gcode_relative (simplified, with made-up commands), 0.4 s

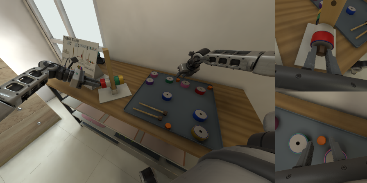R 518 -538 59, 48 -14 -87, -29 -96 0, 38. L 597 17 97, -4 -81 -58, -100 4 1, 22. Base. Head -23 42. Camera 117 -32 415, 69 -29 -67, -39 -92 0

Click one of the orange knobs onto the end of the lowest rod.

T1 G91 G1 X3.1 Y0.1 Z-14.4 A0.0 B0.0 C0.0 S37.8
T2 G91 G1 X0.0 Y0.0 Z0.0 A0.0 B0.0 C0.0 S0.0
